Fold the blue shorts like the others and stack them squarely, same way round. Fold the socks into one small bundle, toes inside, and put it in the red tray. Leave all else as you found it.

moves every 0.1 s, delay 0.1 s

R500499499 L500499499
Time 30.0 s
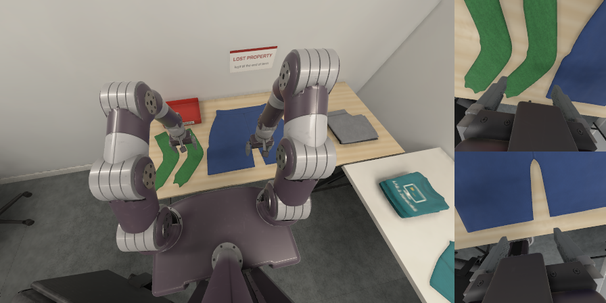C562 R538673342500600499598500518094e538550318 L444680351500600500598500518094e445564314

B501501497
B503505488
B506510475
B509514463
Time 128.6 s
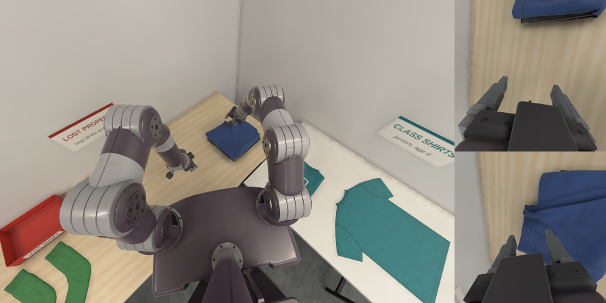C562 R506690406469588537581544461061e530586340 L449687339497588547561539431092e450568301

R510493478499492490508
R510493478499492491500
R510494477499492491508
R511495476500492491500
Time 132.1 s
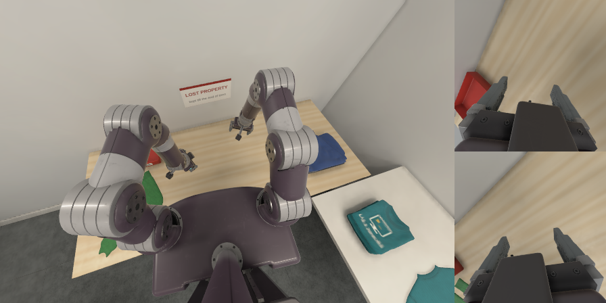C562 R517685382490595529598514486094e529568332 L449687339497588547561538431092e450568300

B494567568
B494564566
B494561562
B495556557
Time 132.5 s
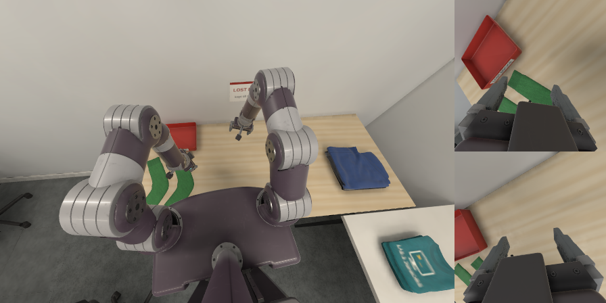C562 R518685382490595529598514486094e530568332 L449687339497588547561538431092e450568300

B496551552
B497545546
B497539539
B498532533
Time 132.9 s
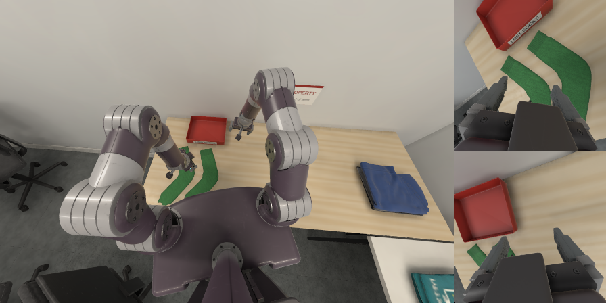C562 R518685383490595529598514486094e530568333 L449687339497588547561538431092e451568301

B499525526
B499517517
B499510509
hold
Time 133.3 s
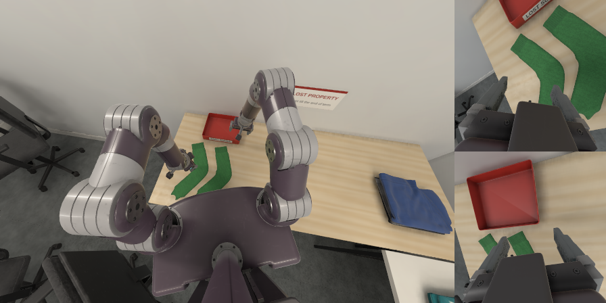C562 R518685383490595529598514486094e530569333 L449687339498588547561538431092e451568301

hold
hold
hold
hold
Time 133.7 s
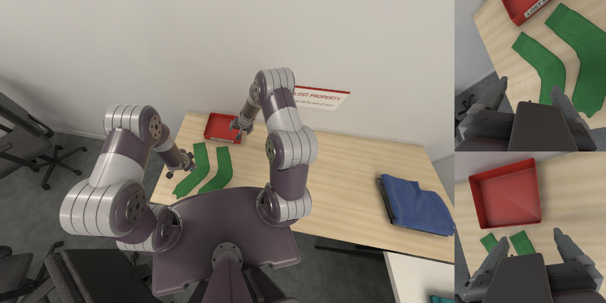C562 R517685383490595529598514486094e528569333 L448687339497588547561539431092e449568301

R497499497500496499500 L500501497500497499500
R495500495500492499500 L502503495499494498500
R494501495500491499500 L503504494498492498500
R494501495500490499496 L503505493498491498500
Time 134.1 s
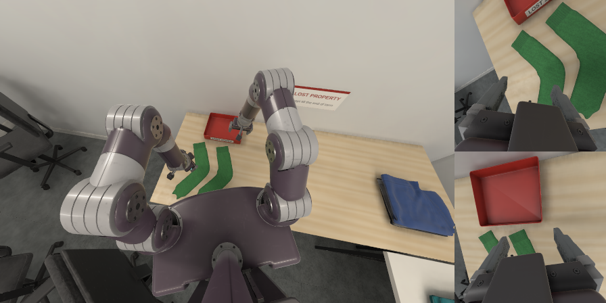C562 R516685382489595529599513492094e529569332 L449688338496589546565537434092e451568301

R493501494501489499500 L503505493498491498500
R492501494501488499496 L503505492498490498500
R492501494500487499500 L503505492498489497500
R491502494500486498500 L504506491498489497497
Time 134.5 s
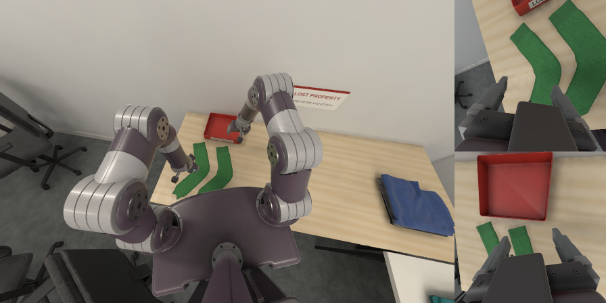C562 R513686380486595527599512509088e528570330 L450690336493590542575533443092e453570302

R491504493500486498500 L504507490498488497500
R491504493500485499496 L503507490498488497495
R491504494501485499500 L503507489497488496500
R491505494501484498500 L504507488497487496500
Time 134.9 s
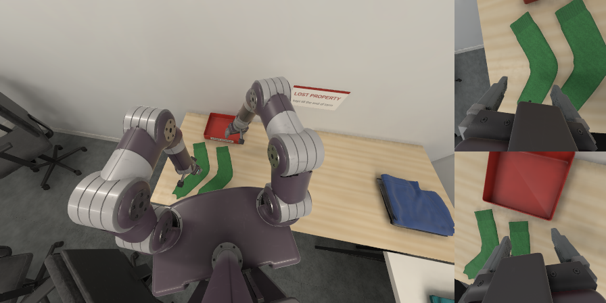C562 R509687378483596524595510530084e527573329 L452694332490592538586527456092e457572303

R491505494500483498500 L504508488497486497500
R491506494500483498496 L504508488497486497497
R491507495501483498500 L504508487497486496500
R491506496501483498500 L504508487497486496500
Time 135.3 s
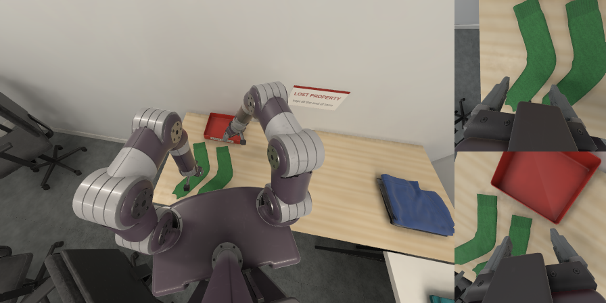C562 R505690375480596519584507553080e526576328 L454697327488594531594521474084e460574304

R491507495500483498500 L504508487497485496500
R491508496500482498495 L504508486497485496497
R492508497501482498500 L504508486497485496500
R493508498500483498500 L505508486497485496500
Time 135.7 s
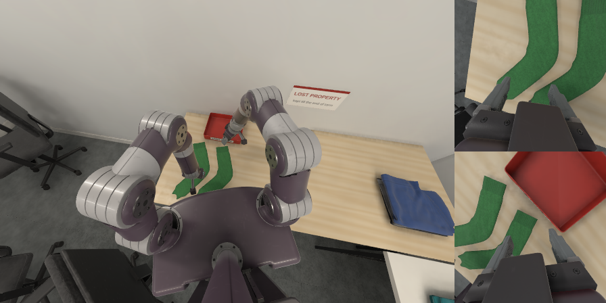C562 R501694374479597514567504574075e524580329 L456701322487596524599514496081e462577304

R493508499500483498500 L504508485497486496500
R493508499501484498496 L504508485497486496497
R493509499501485499500 L504508486497486496500
R493510500500486499497 L504508486497486496500
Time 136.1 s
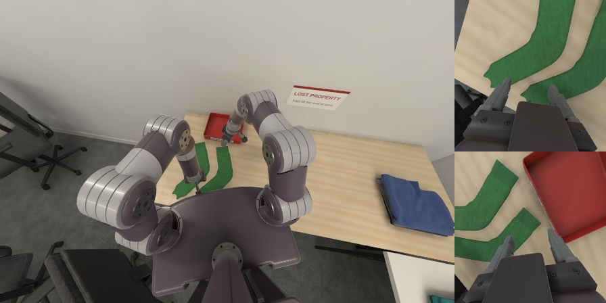C562 R498698374479597509546502589071e522584331 L457705315488598516598509517078e463580303

R494511500500487498500 L503508485497486496500
R494511499501487498500 L503507486498486496497
R495511499501488499500 L503507486498487496500
R495511500501488499496 L504506486498488496500
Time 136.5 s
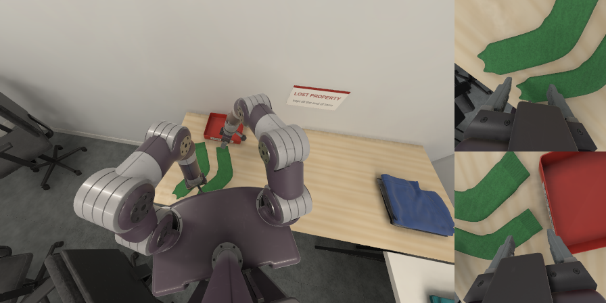C562 R495703374480598504526501597068e520590333 L459709309491599510592504538075e463583300

R496511500500488499500 L503506486497488497500
R496511499500489499500 L503506487497489497497
R496511499501490499500 L503506488498489497500
R496511499501491499497 L502505488498490497500
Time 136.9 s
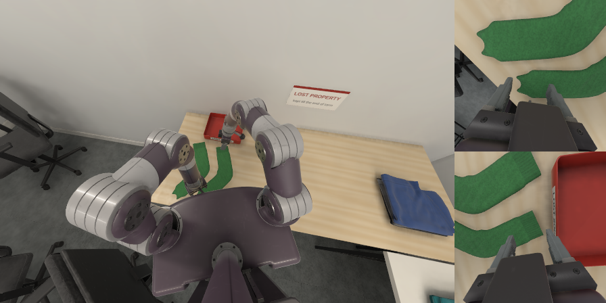C562 R493709374481598501508501600064e518596335 L460712304495600505584502554072e462586296

R497510499500491499500 L502504488498491497500
R497509500501491499500 L502504489498491497500
R497509500501492499500 L502504491499492498500
R498508500500494499500 L502504492499493497500
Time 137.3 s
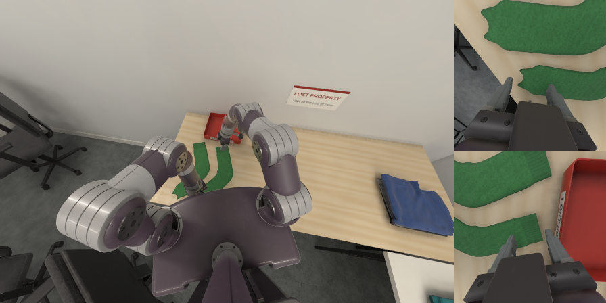C562 R492713374482598499494500600061e516601336 L461715299498600501575501566072e461588293

R499504499500496500500 L502502494
hold
hold
hold
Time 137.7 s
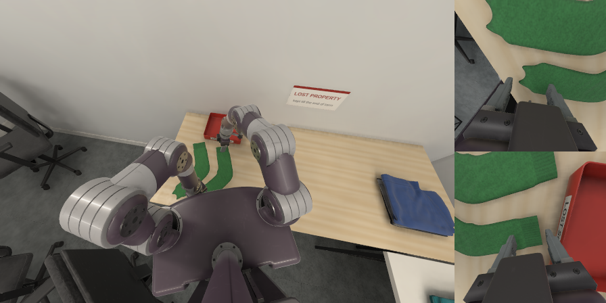C562 R491716374483598498487500599061e516603336 L462716297500600500571500571072e461589293

hold
hold
R500499500
R500498501
hold
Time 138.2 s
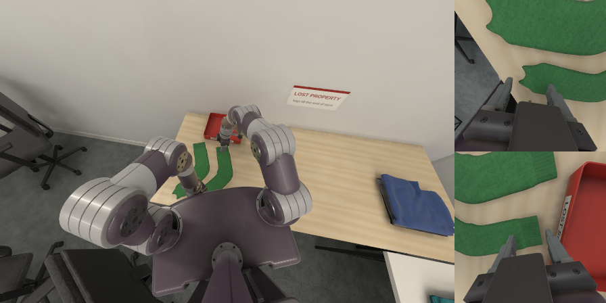C562 R491716374483598498487500599061e516603336 L462716297500600500571500571072e460589293

hold
hold
R501502499 L501502500e502503506
R502505499 L502505501e504506510
R502507499 L502507502e504508509
